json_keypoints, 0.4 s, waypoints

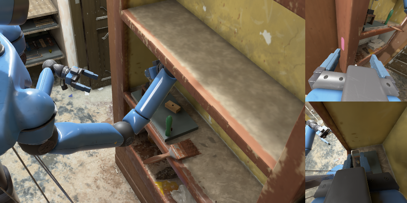R 614 76 1342, -1 77 -64, 100 1 0, 25. L 417 326 1162, 72 -65 -24, -67 -75 0, 94. Base. Camera 54 -920 2235, 37 63 -68, 88 -47 4
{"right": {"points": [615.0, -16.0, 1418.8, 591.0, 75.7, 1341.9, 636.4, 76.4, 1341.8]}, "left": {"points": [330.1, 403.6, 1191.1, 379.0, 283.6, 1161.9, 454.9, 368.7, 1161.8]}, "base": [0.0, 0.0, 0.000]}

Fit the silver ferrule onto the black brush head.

{"right": {"points": [615.0, -16.3, 1404.3, 603.5, 75.6, 1327.3, 624.0, 75.9, 1327.3]}, "left": {"points": [329.8, 403.5, 1191.2, 378.8, 283.5, 1162.0, 454.7, 368.6, 1162.0]}}
